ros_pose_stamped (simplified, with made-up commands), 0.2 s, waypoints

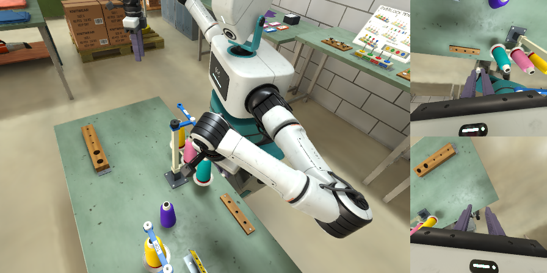R 409 -309 1048, 0 0 -100, -34 -94 0, 40. L 207 315 962, -33 -23 -92, 57 -82 0, 15. Base. Camera 402 678 1499, -23 -68 -70, -96 26 6
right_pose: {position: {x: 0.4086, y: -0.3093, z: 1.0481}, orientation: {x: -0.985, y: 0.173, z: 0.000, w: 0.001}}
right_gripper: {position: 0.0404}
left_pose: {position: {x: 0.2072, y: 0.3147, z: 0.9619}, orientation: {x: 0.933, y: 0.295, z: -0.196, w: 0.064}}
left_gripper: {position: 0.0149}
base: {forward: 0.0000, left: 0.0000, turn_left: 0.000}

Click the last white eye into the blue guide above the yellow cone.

right_pose: {position: {x: 0.4087, y: -0.3090, z: 1.0477}, orientation: {x: -0.985, y: 0.173, z: 0.001, w: 0.001}}
left_pose: {position: {x: 0.2550, y: 0.2626, z: 1.0315}, orientation: {x: 0.919, y: 0.335, z: -0.193, w: 0.072}}
left_gripper: {position: 0.0000}
